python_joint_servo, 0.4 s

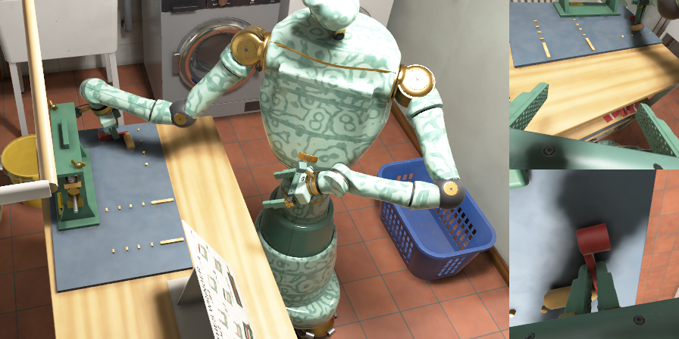R joints 23 28 82 70 33 -146 -159, 130 -660 34, -17 19 -97, -77 -63 1, 8. L joints 62 35 -90 122 73 -35 3, 313 -65 183, 0 -85 -53, -100 -1 1, 110. Torso joints 438. Base. Camera 1549 125 1532, -69 -14 -71, -29 95 9
right.servo_j([0.400, 0.487, 1.426, 1.225, 0.581, -2.547, -2.766])
right.gripper.move(0.008)
left.servo_j([1.084, 0.615, -1.574, 2.122, 1.272, -0.606, 0.058])
left.gripper.move(0.110)
torso.move(0.438)
base.move(0.000, 0.000, 0.000)

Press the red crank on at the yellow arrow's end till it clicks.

right.servo_j([0.524, 0.309, 1.447, 1.671, 0.605, -2.674, -2.777])
right.gripper.move(0.000)
